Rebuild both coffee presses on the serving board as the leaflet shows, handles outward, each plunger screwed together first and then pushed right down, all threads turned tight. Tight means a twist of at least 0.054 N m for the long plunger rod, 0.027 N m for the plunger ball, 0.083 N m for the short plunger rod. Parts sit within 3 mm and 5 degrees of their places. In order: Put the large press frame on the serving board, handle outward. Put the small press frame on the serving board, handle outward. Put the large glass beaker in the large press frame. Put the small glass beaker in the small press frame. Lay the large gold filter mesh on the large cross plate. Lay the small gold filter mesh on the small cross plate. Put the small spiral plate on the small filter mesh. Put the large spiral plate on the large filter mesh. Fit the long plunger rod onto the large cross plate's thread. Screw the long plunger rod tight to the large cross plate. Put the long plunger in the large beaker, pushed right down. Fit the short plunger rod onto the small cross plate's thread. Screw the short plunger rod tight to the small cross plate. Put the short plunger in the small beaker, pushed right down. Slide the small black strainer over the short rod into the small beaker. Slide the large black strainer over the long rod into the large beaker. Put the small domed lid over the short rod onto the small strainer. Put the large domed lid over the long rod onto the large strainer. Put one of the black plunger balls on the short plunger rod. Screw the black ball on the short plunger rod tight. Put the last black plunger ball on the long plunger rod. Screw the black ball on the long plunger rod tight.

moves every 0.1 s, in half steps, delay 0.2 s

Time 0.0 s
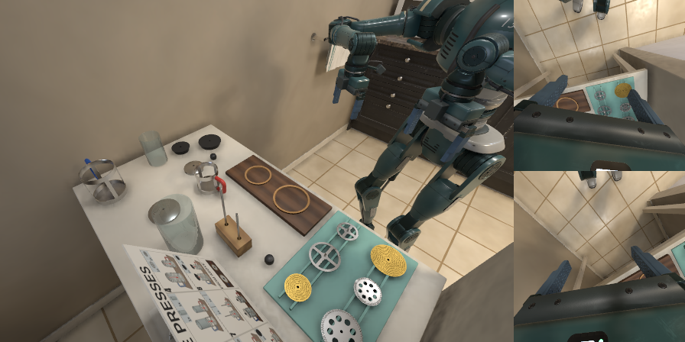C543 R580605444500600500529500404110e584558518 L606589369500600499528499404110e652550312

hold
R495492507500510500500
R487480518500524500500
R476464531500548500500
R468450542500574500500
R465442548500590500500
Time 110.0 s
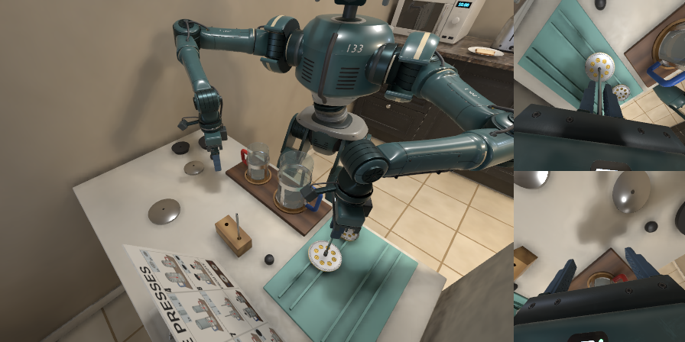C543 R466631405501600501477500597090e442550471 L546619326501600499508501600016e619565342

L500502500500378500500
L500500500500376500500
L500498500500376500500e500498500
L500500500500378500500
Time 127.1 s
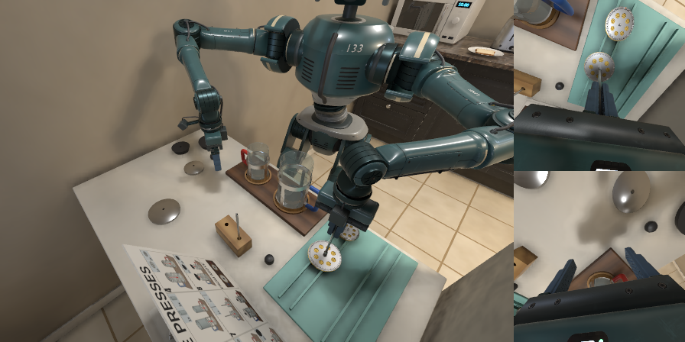C543 R466630405501600500477500597090e442550471 L545621326500600499573499431005e619563342

L503516501502530499500
hold
hold
L502486499
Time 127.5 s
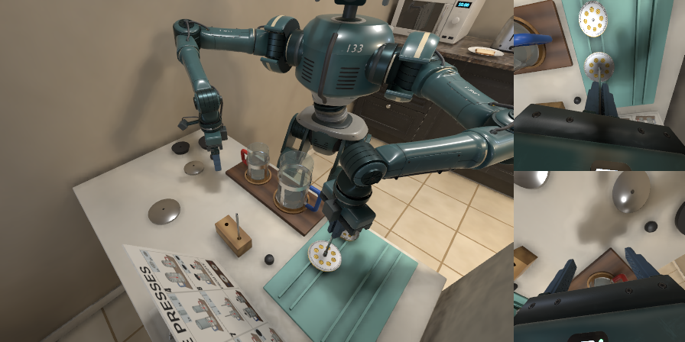C543 R466630405501600500477500597090e442550471 L545621326500600499537499407005e619563342

L502452499
L496404502500500500500
L494376510498496501500
L484370529498492501500
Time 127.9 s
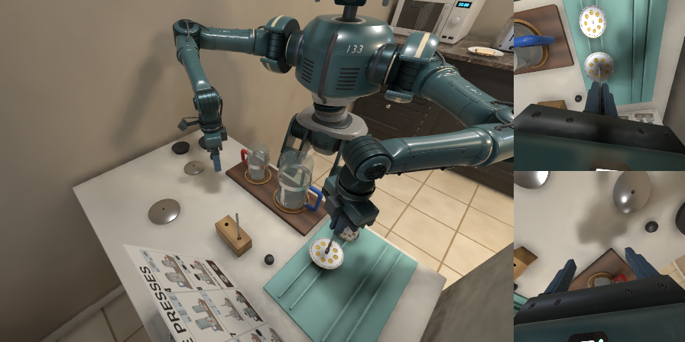C543 R466631404501600501477500597090e442551471 L546614325501600500536500407005e619562341

L474378550500492500500
L462394574500492500500e460444505
L454410592500492500500e450446508
L448426602500490500500e444442514
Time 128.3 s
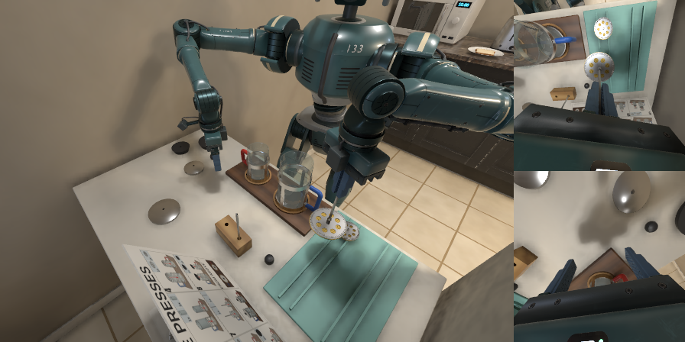C543 R466630405501600501477500597090e442550471 L542588333500600500541500409005e615551342

L445436609500490500500e441434522
L444446611500492500500e434440526
L445456611500492500500e433456527
L457488589501494502500e445478520
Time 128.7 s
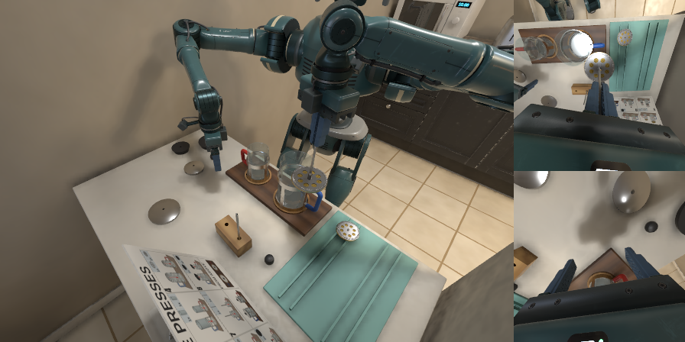C543 R466631405501600501477500597090e442550471 L531572356501600499547499412005e604538345

L471516561501496502500
L485524528
L496518509502498499500
L500510500
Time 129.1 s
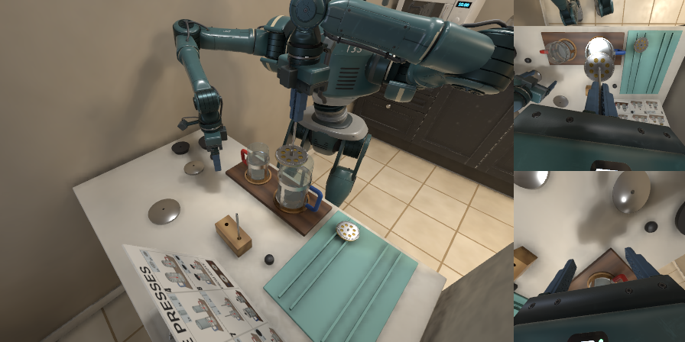C543 R466631405501600501477500597090e442550471 L523571373500600499551499414005e592532349

hold
hold
hold
hold
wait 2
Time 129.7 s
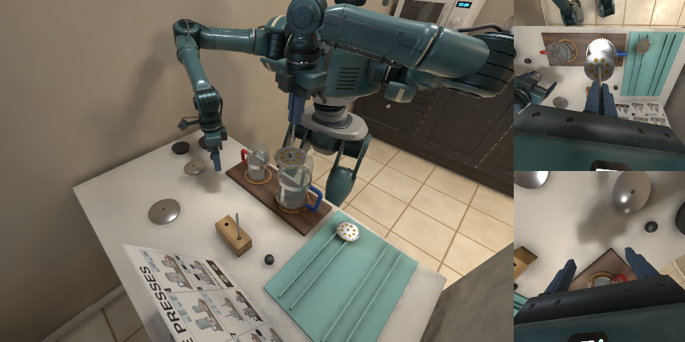C543 R466631405501600501477500597090e442550471 L522573373501600500551499414005e591533349

L514500509495500507500
L532502517491500516500
L548508527485500524500
L550516530484500525500
L533524519490500515500
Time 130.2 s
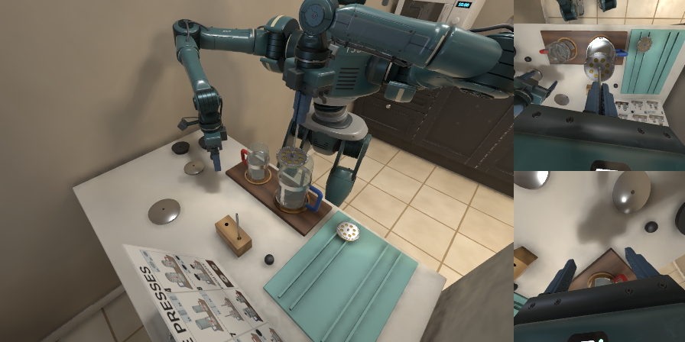C543 R466631405501600501477500597090e442550471 L527574375493600495551499414005e596533348

L511530508
L501534502
L501534502
L495538496507500492500
